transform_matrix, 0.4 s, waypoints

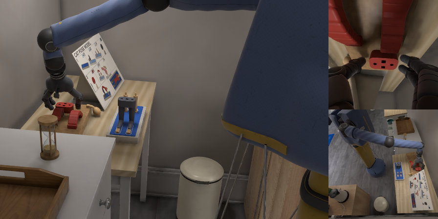R 999 -37 69, 23 -36 -90, 83 55 0, 91, tips 0 -59 177, 15 55 178, -15 54 178. Base. Camera -240 1053 801, 50 -76 -41, -82 -57 6
matrix: -0.499 0.834 0.235 0.999 0.751 0.551 -0.363 -0.037 -0.433 -0.005 -0.902 0.069; gripper: 0.091; thumb: 0.000 -0.059 0.177; index: 0.015 0.055 0.178; middle: -0.015 0.054 0.178
base: 0.000 0.000 0.000

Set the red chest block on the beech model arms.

matrix: -0.499 0.833 0.238 0.999 0.750 0.553 -0.362 -0.037 -0.434 -0.002 -0.901 0.064; gripper: 0.078; thumb: 0.000 -0.053 0.177; index: 0.015 0.047 0.178; middle: -0.015 0.047 0.178
